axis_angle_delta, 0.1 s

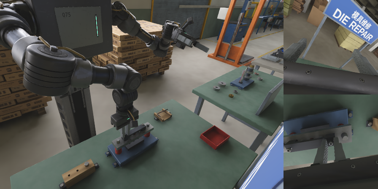R 478 -62 132, 0 0 -100, -14 -99 0, 15. L 576 273 485, 92 -39 -7, -35 -87 34, 110. Base. Camera 828 -402 670, -52 65 -55, 75 66 6

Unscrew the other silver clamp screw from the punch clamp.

right position: -0.1 0.0 0.0; rotation: 0.00 0.00 -1.00 33.3; gripper: 1.5
left position: 0.0 0.0 0.0
base: 0.0 0.0 0.0
